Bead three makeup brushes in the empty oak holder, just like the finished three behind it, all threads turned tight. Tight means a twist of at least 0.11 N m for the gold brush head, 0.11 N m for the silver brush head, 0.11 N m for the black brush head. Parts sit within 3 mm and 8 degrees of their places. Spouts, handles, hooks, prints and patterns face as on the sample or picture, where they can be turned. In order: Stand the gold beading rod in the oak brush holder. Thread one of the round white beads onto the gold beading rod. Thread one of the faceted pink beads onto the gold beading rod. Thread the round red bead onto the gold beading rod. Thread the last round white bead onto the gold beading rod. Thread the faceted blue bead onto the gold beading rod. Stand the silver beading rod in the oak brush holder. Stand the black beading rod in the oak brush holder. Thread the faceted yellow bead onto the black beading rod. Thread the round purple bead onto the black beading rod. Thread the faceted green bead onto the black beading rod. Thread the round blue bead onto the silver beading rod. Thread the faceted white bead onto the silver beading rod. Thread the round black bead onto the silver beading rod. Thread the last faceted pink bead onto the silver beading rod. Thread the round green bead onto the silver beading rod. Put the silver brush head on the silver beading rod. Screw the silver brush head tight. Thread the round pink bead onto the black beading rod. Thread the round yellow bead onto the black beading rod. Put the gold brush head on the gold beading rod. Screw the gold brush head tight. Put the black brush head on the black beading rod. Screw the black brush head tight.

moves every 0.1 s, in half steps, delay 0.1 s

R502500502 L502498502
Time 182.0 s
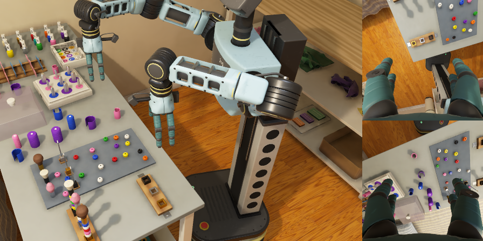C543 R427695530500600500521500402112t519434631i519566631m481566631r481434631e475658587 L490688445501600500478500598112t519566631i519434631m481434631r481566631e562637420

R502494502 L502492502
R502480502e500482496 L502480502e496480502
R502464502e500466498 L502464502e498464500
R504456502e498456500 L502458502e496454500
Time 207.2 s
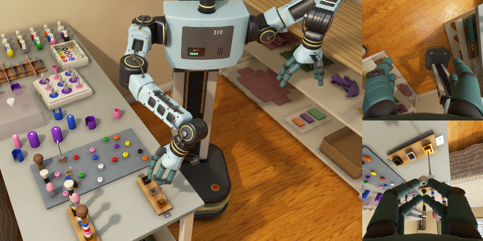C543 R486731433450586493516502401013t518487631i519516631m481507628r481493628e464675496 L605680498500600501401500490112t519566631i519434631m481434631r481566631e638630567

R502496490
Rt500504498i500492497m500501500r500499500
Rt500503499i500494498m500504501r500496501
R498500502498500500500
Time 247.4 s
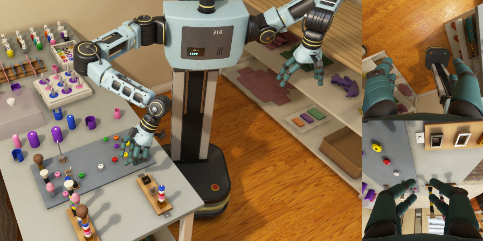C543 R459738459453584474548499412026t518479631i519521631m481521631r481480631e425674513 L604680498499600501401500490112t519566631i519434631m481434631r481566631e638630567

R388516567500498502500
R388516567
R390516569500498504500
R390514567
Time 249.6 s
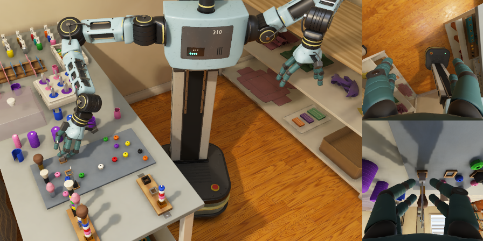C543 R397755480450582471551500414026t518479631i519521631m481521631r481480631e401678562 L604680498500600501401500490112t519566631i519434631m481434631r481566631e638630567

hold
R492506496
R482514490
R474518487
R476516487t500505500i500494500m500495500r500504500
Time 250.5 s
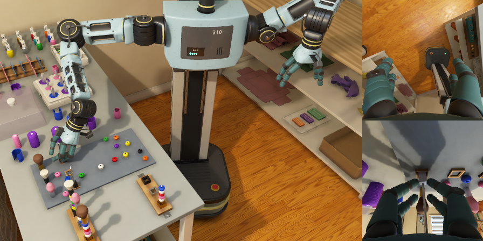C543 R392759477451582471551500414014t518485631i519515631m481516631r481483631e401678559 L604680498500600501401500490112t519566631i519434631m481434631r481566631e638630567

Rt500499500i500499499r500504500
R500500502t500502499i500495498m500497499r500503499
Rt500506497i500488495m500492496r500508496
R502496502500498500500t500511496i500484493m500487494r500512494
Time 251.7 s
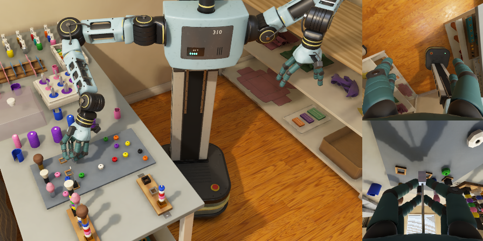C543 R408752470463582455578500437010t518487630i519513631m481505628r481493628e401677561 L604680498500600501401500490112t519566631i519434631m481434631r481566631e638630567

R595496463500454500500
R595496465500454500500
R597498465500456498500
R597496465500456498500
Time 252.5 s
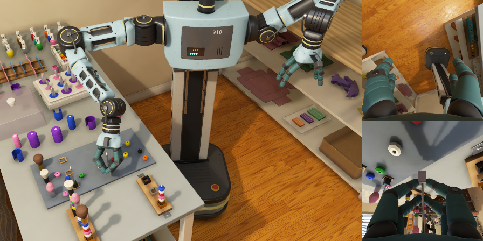C543 R444752456493582443599501488010t518487630i519513631m481505628r481493627e404678545 L604680498500600501401500490112t519566631i519434631m481434631r481566631e638630567

R595496465500456500500
R595496465500454498500
R595496465500454498500
R595496467500454500500
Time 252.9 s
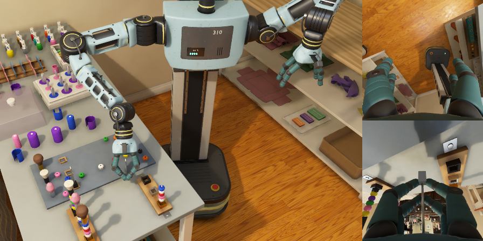C543 R461752449509582443599500516010t518487630i519513631m481505628r481493627e408677534 L604680498500600501401500490112t519566631i519434631m481434631r481566631e638630567

R597496467498456500500
R593496468498456500500e544490439
R579496472498464498500
R559496480500472498500
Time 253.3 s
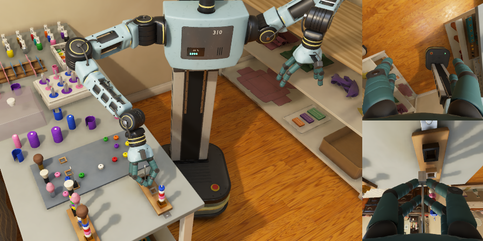C543 R479751442524582448590501543010t518487630i519513631m481505628r481493627e415676523 L604680498500600501401500490112t519566631i519434631m481434631r481566631e638630567

R534496489500484500500
R514498496500492500500
hold
hold
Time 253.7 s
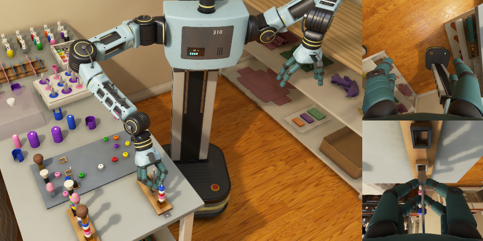C543 R485751440529582451586500551010t518487630i519513631m481505628r481493627e420675518 L604680498500600501401500490112t519566631i519434631m481434631r481566631e638630567

hold
hold
R500498502
hold
R498498504
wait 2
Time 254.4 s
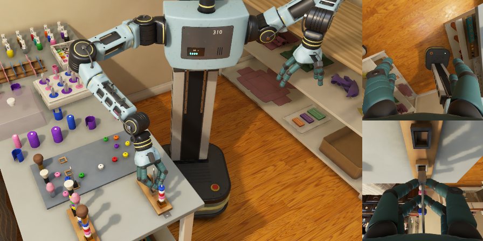C543 R485751440529582451586500551010t518487630i519513631m481505628r481493627e419675518 L604680498500600501401500490112t519566631i519434631m481434631r481566631e638630567

hold
R500510502500502498500
R498522502
R498530502502502498500
R498528502t500508497i500488495m500495498r500505498
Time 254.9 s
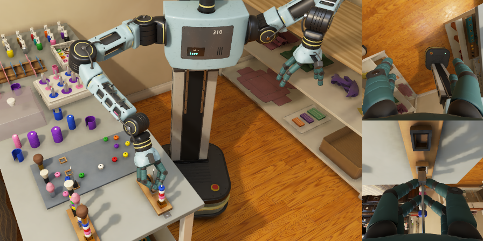C543 R485753440530582451586499551010t518487630i519513631m481505628r481493627e420676518 L604680498500600501401500490112t519566631i519434631m481434631r481566631e638630567

R500520502t500503499i500496498m500498499r500502499
R500510502t500499500i500501500m500501500r500499500
Rt500497500i500503500m500503500r500497500
Rt500495500i500504500m500505500r500495500
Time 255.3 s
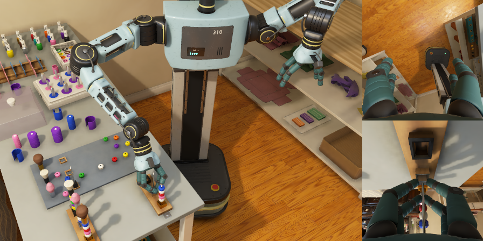C543 R484757440530582451586499550012t518486630i519514631m481506628r481492628e420678517 L604680498500600501401500490112t519566631i519434631m481434631r481566631e638630567

Rt500493500i500507500m500510502r500492502
Rt500496500i500505500m500511502r500491502
Rm500509502r500492502
R498498506r500494502
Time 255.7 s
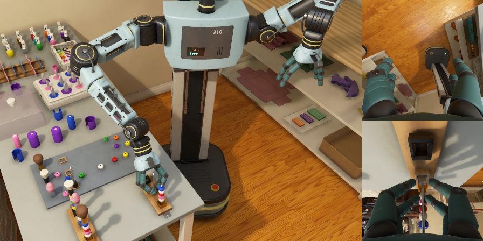C543 R484757440530582451586499550024t518480631i519520631m481515629r481485629e420678517 L604680498500600501401500490112t519566631i519434631m481434631r481566631e638630567

R489492522m500503501
R477484541t500499501m500502501
R456472567
R440466584
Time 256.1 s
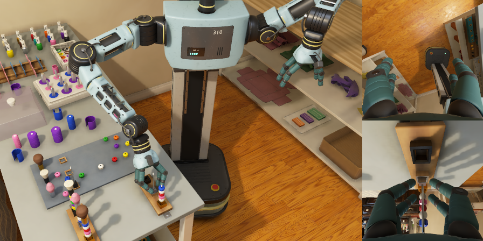C543 R483756443530582451586499550025t518479631i519521631m481520631r481480631e418677520 L604680498500600501401500490112t519566631i519434631m481434631r481566631e638630567

R416468582
R398474569
R383482551500498500500
R377486541
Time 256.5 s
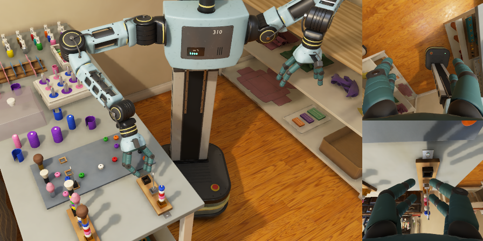C543 R469750457530582451586499550026t518478631i519521631m481521631r481480631e406676538 L604680499500600501401500490112t519566631i519434631m481434631r481566631e638630567

R373488535
R371486533
R371486533e494514586
R371486533500500502500e496514578
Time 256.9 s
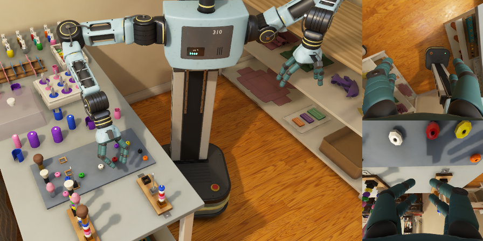C543 R447748464530582451586499551026t518478631i519521631m481521631r481480631e401677557 L604680498500600501401500490112t519566631i519434631m481434631r481566631e638630567

R373488531e500516564
R373490527e503512546
R376498509e502508516
R386510485
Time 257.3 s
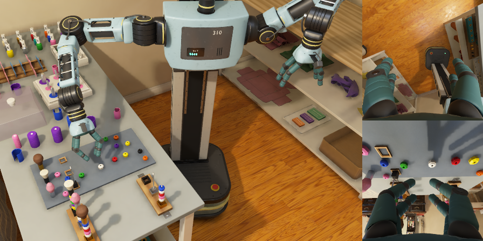C543 R423746469530582451586499551026t518478631i519521631m481521631r481479631e401680570 L604680498500600501401500490112t519566631i519434631m481434631r481566631e638630567

R425526448
R470538415498500504500
R510540408
R528534423
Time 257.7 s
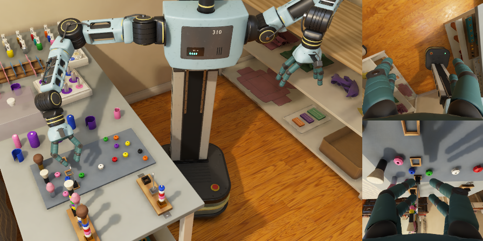C543 R408750462531581451586499551026t518478631i519521631m481521631r481479631e401679560 L604680498500600501401500490112t519566631i519434631m481434631r481566631e638630567

R525520455500500502500
R515510480
R506502496
hold
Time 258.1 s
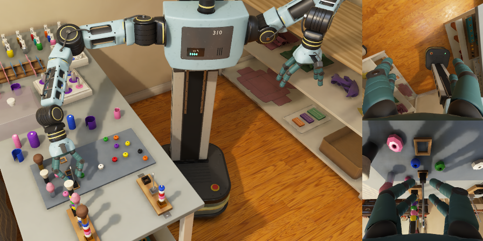C543 R411754451530582451586500552026t518478631i519521631m481521631r481479631e403677548 L604680498500600501400500490112t519566631i519434631m481434631r481566631e638630567

hold
hold
hold
hold
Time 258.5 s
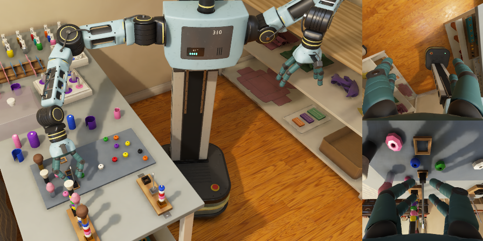C543 R412755451530582451586500552026t518478631i519521631m481521631r481479631e403677547 L604680498500600501401500490112t519566631i519434631m481434631r481566631e638630567

R504498502
hold
hold
hold
R506504492
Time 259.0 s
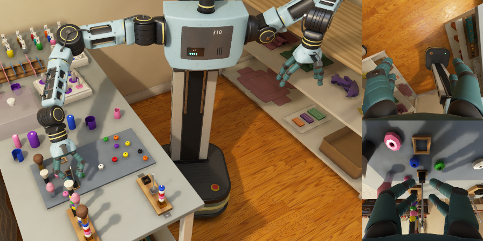C543 R412755451530582451586500552026t518478631i519521631m481521631r481479631e403677547 L604680498500600501401500490112t519566631i519434631m481434631r481566631e638630567

R512512484
R517518478
R517516478t500506500i500495500m500495500r500505500
R510512486
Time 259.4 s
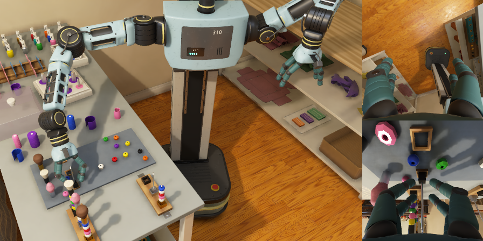C543 R414757448530582451586500552026t518479631i519521631m481520631r481480631e404677544 L604680498500600501401500490112t519566631i519434631m481434631r481566631e638630567

Rt500506500i500495500m500495500r500505500
R502502500t500506500i500495500m500495500r500505500
Ri500495500m500495500r500505500
R502498502t500504498i500495498m500495498r500505498
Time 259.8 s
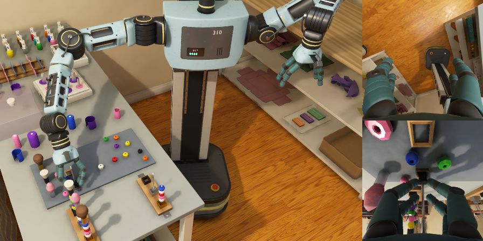C543 R415759446530582451586500552013t518486632i519515631m481514631r481486631e405677541 L604680498500600501401500490112t519566631i519434631m481434631r481566631e638630567

Rt500507496i500489495m500490495r500510495
Rt500509496i500487494m500489495r500511495
R502494502t500509496i500485493m500490495r500510495
R504476502t500509496r500507497
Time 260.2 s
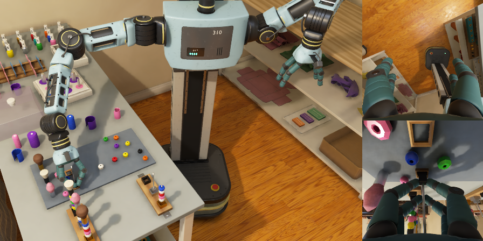C543 R415759446530582451586500552010t518488631i519514631m481506628r481494628e405677541 L604680498500600501401500490112t519566631i519434631m481434631r481566631e638630567

R514458504t500510496m500493497
R550460507
R590474512
R620486513
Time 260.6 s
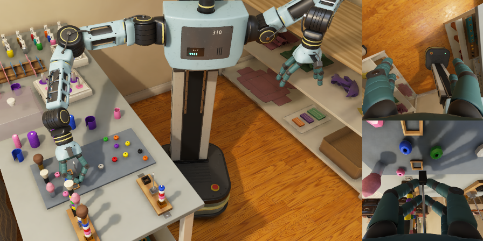C543 R420753447529582451586500551010t518488630i519514630m481506628r481494628e404677544 L604680498500600501401500490112t519566631i519434631m481434631r481566631e638630567

R630492514
R632494514
R632494516
R632494518
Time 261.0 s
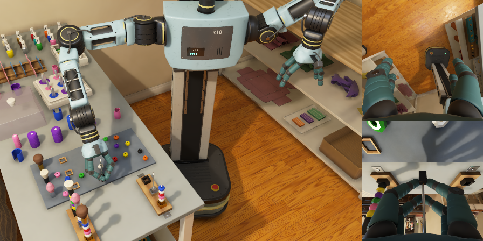C543 R442752449529582451586501551010t518488630i519514630m481506628r481494628e404676543 L604680498500600501401500490112t519566631i519434631m481434631r481566631e638630567

R630494518
R626494515
R618496513
R598498513
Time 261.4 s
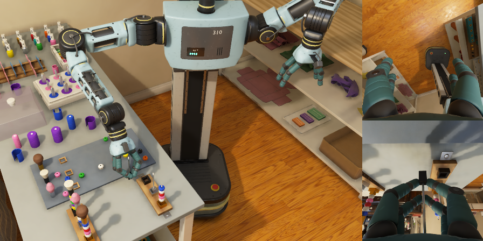C543 R465751451529582451586501552010t518488630i519514630m481506628r481494628e407675536 L604680498500600501401500490112t519566631i519434631m481434631r481566631e638630567

R572496510
R540498507
hold
hold
